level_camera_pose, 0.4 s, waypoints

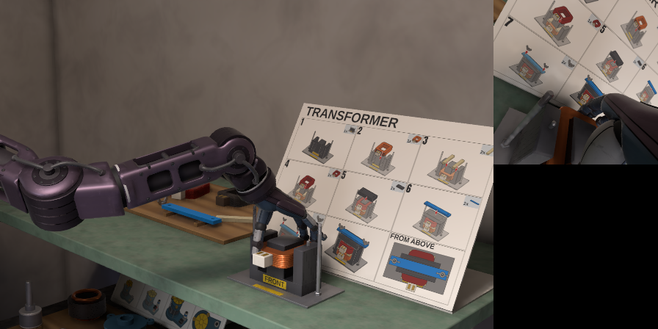R 61 391 1126, 1 100 2, 90 -2 44, 81, tips 7 -11 102, 19 86 103, 4 91 103, -12 87 101, -24 97 79. Base. Camera 454, 0 22 98, 100 -1 0
R515598531501600502590498544081t500500500i500500500m500500500r500500500l500500500 B500500500

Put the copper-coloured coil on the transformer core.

R515600531501600502590498544071t498532502i499485502m500488501r503488501l500501499
